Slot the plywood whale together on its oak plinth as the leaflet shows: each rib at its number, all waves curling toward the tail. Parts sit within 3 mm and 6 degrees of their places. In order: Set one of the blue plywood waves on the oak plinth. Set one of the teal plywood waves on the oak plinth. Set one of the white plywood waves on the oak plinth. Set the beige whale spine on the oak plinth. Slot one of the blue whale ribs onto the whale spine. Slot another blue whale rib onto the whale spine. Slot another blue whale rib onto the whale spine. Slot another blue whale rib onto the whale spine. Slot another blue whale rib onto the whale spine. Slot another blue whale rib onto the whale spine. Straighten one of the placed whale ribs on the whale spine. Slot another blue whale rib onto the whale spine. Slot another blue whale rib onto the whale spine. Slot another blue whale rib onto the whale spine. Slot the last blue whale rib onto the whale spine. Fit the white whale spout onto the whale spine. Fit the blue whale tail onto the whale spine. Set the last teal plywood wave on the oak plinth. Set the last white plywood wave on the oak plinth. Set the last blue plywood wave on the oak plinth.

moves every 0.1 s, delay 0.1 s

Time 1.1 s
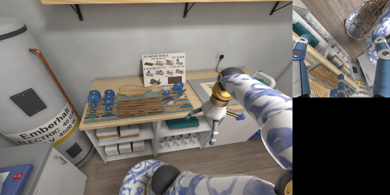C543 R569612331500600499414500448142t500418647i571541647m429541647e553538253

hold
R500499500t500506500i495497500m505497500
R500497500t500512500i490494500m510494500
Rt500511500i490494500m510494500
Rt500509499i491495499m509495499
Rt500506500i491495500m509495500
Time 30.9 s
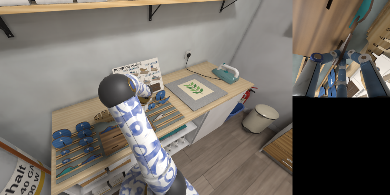C543 R488658385479596519453473584001t500490646i506506644m496506644e484547312

hold
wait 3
R500505499499502501500
R500509499498503503500
R501507500
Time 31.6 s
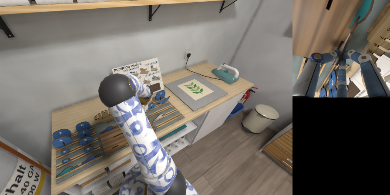C543 R488659385479596518454474585001t500490646i506506644m496506644e484547313

R501503500
R500501498
R501500498
R501500500497500499500
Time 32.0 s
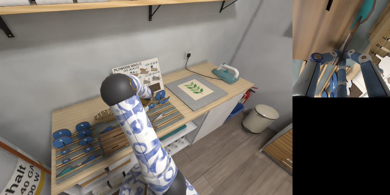C543 R488661384477596518455474586001t500490646i506506644m496506644e484548314

R500500502495500497500
R499501503493499496500
R500501504492499495500m530479469
R498501504491500492500
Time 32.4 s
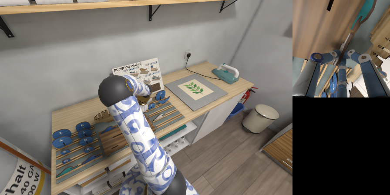C543 R488661385482598508454484587001t500490646i506506644m496506644e480552317

R496503504491500489500
R495504503493499489500
R495505502496499491500
R497505501498500495500
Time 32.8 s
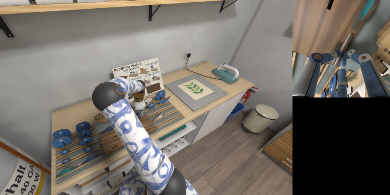C543 R487663386497600498452500588001t500490646i506506644m496506644e472559318

R499505500e493507501
hold
hold
hold
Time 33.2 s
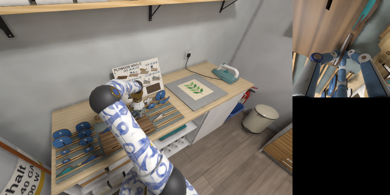C543 R487664386499600498452501588001t500490646i506506644m496506644e471561319

Rt500517491i483489487m517488487
Rt500501500i499500500m501500500
Rt500499500i501500500m499500500
Rt500499500i501500500m499500500
Rt500499499i501500499m499500499
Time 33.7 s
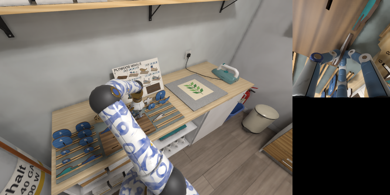C543 R487664386499600498452501588005t500488647i507507645m495508645e471561319

Rt500498499i501501499m498501499
Rt500494500i505502501m493502501
Rt500493500i506502502m492502502
Rt500496500i506501502m493501502
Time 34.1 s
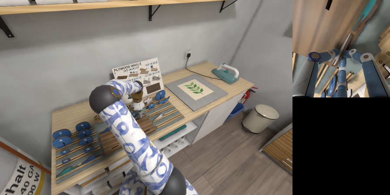C543 R487664386499600498452501588010t500485646i510508644m492508644e471561319

Rt500499500i504501501
Rm497500501
hold
Ri501500500
hold
